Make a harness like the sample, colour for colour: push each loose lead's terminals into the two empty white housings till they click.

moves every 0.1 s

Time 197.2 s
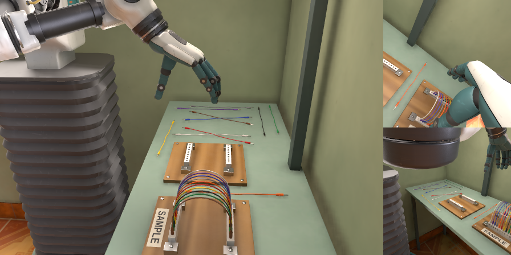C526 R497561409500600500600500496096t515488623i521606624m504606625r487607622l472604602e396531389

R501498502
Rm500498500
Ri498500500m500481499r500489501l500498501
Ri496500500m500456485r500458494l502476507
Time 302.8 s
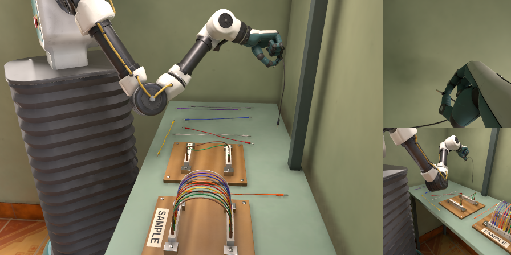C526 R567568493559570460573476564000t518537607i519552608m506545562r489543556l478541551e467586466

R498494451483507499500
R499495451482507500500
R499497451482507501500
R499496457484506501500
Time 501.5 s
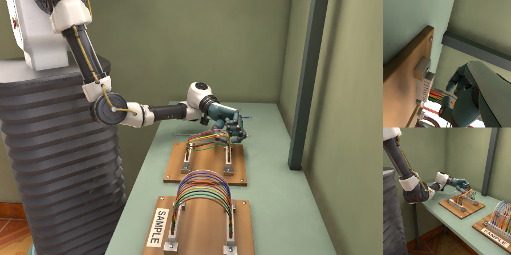C526 R527617457491536407600500490001t517535606i518558608m507544574r490540566l479539559e437594470

Ri501495500
Rt501502500i501495500
Ri501495500
Rt500502500
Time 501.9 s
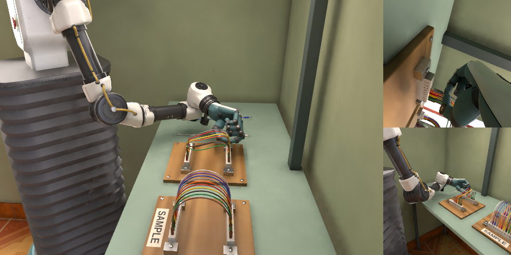C526 R527617457491536407600500490000t518538606i519552608m507544574r490540566l479539559e437594470

Rt500503500i501495498
Rt500504500
Rt500505499
Rt500501499i500499499
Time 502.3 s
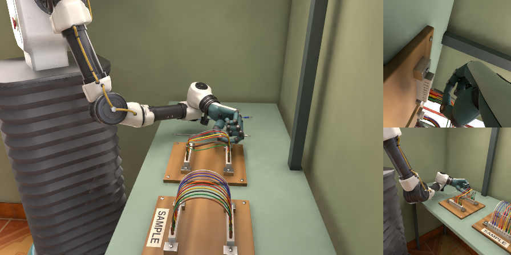C526 R527617457491536407600500490000t518540607i520552609m507544574r490540566l479539559e437594470

Rt501510494i501490493m500500498r500500499l500500499
Rt502518487i503482486m500500497r500500497l500500498
Rt504524481i505477480m500500497l501500497
Rm500500497r500500497
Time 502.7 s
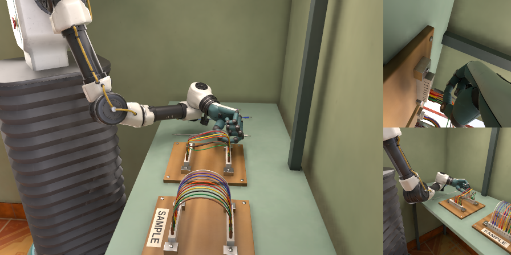C526 R527617457491536407600500490000t518541606i520550608m507544571r490540563l479539557e437594470

Rm500500497r500500497l501501497
Rt504523483m500500497r500500497
R500499501m500500497r500500497l500500498
R500500501500499501500m500500497r500500497l500500498
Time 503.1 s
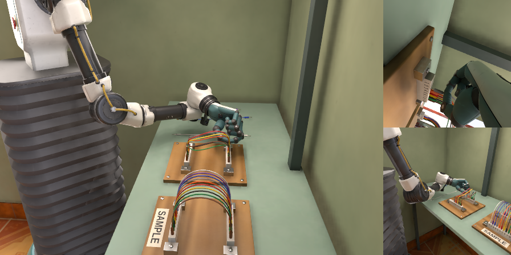C526 R527617457491536407600500490000t518541606i519550608m507544567r490540560l479539554e437594470

R499502501m500500497
R498505500500500500500m500500497r500501498l500501498
R498507499m500500497
R498509499m500501498r500501499l500501499
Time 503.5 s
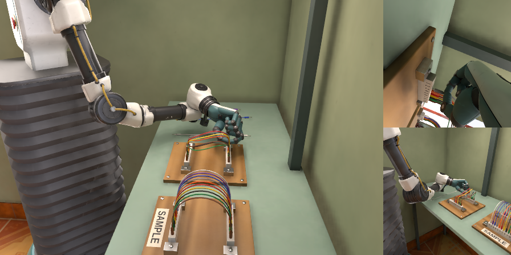C526 R527618457492536407600499491000t518541606i519550608m507544563r490541558l479540552e437594470

R498511499r499501499l500501499
R498512499
R498511499r500501499
R498510499r500502499l500501500
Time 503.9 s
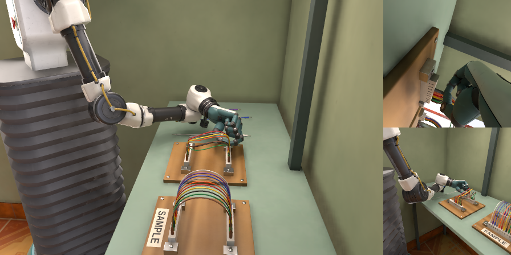C526 R527619457492536407600499491000t518541606i519550608m507545563r490542557l478541551e437594470

R498511499
hold
hold
R499505500t504520485i505481483m500500501
R499500500t502509494i502493492m500500502r500498503l501498503
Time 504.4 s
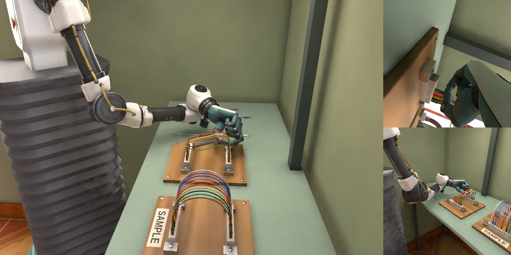C526 R527619457492536407600499491000t518541606i519550608m507545563r490543556l478542551e437594470

R500497501t500495500i499508499m499499506r500499505l501498506
R500494503t500489502i498513500m499499506r500498506l501498507
R500490510t500488503i498513501
R500487516500500500500t500492501i499507501m500500502r500500502l500499503
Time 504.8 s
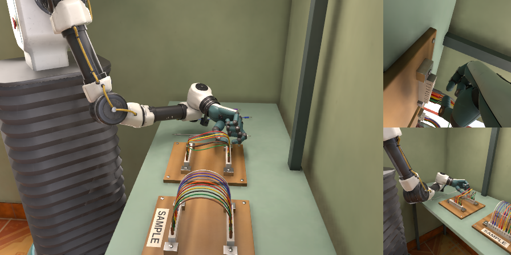C526 R528617458491536407600500491006t518532607i518562607m506544569r490541562l479540558e437594471

R501486521502500502500t500498499m500500502r500500502
R501487521503500504500i500499500m500500502r500500502
R500492519507499506500m500500502r500500502
R499499515510499509500m500500502r500500502
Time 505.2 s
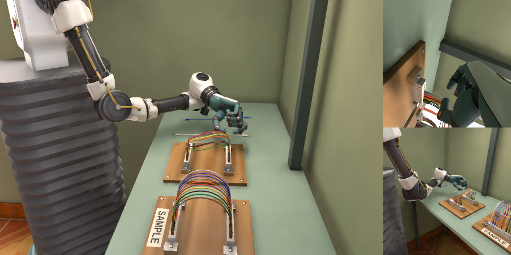C526 R528613466490540409599506491009t518530606i518564608m506544571r490541565l478539559e439594477

R499506512512498511500m500500502
R498510511513497512500m500500502
R497511513514495513500m500500502
R497510515515494513500
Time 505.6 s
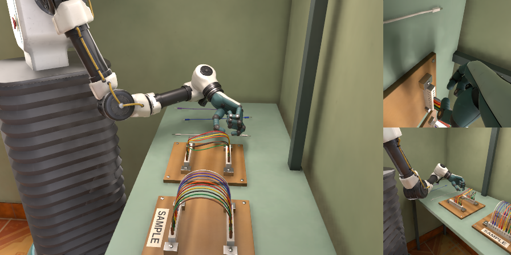C526 R527618471486554417597524499008t518530606i518564608m506543574r490541566l479539559e441593478

R497509516514493512500
R496509517514492512500
R495508519514492512500
R495506521514491511500
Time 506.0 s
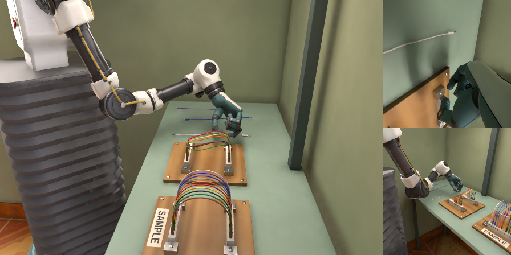C526 R526623478483567428591539515008t518530606i518564608m506543574r490541566l479539559e442593477

R495504523513490510500
R494503523513489510500
R494501524513488510500
R493500524513488510500
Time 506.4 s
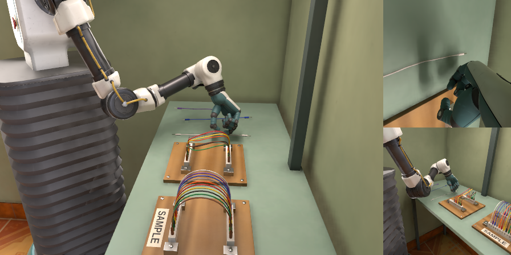C526 R524625488483577438580547536008t518530606i518564608m506543574r490541566l479539559e444592477

R493499525513488509500
R492499525513487509500
R491499525512487508500
R490499525512487508500
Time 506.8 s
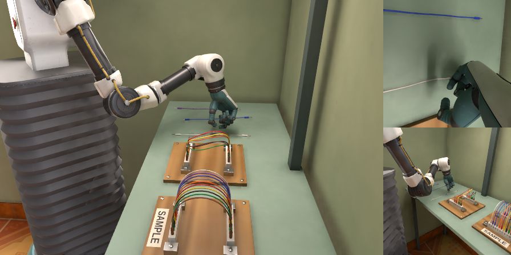C526 R521626499483584449565548558008t518530606i518564608m506543574r490541566l479539559e446591476

R490499526513486508500
R490498526513486507500
R489498526513486507500
R488496526513486506500
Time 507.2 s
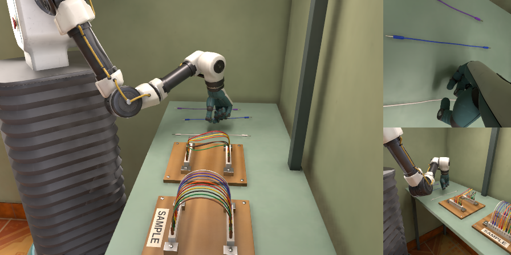C526 R518626508483590460549543576008t518530606i518564608m506543574r490541566l479539559e447591476

R487494525513486506500
R487493525513486506500
R486492524513486506500
R486491524513486505500
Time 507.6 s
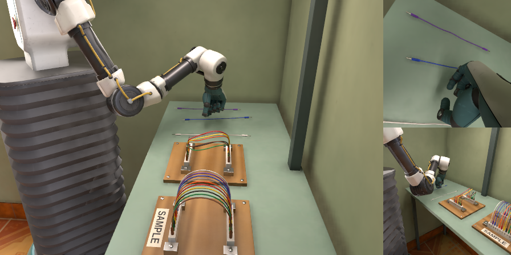C526 R512624521482595475526530592008t518530606i518564608m506543574r490541566l479539559e448590476

R485489524513486504500
R484488524513486504500
R484488522513486504500
R485491519513487504500
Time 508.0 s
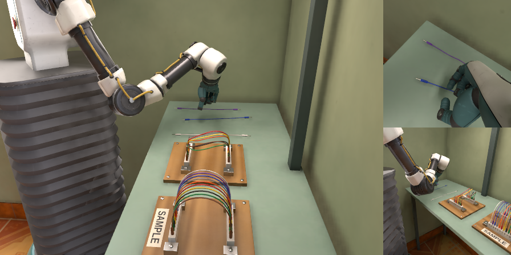C526 R506620531480597488505513599008t518530606i518564608m506543574r490541566l479539559e449590476

R488498516511490503500
R490506512508492502500
R493512508505495501500
R495514504503498501500
